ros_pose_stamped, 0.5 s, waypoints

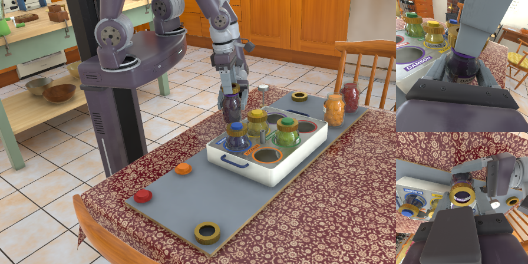R 392 -70 162, 10 1 -100, -10 99 0, 58. L 393 -72 96, 17 -97 -17, -98 -17 0, 68. Base. Camera 796 -1200 660, -38 79 -48, 92 38 -10
right_pose: {position: {x: 0.3919, y: -0.0700, z: 0.1622}, orientation: {x: -0.051, y: 0.998, z: 0.000, w: 0.049}}
right_gripper: {position: 0.0583}
left_pose: {position: {x: 0.3927, y: -0.0724, z: 0.0961}, orientation: {x: 0.586, y: -0.494, z: 0.493, w: 0.412}}
left_gripper: {position: 0.0682}
base: {forward: 0.0000, left: 0.0000, turn_left: 0.000}

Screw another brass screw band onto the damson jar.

right_pose: {position: {x: 0.3894, y: -0.0711, z: 0.1495}, orientation: {x: -0.051, y: 0.998, z: 0.000, w: 0.049}}
right_gripper: {position: 0.0474}
left_pose: {position: {x: 0.3924, y: -0.0721, z: 0.0971}, orientation: {x: 0.585, y: -0.494, z: 0.494, w: 0.412}}
left_gripper: {position: 0.0580}
base: {forward: -0.0001, left: -0.0002, turn_left: 0.000}
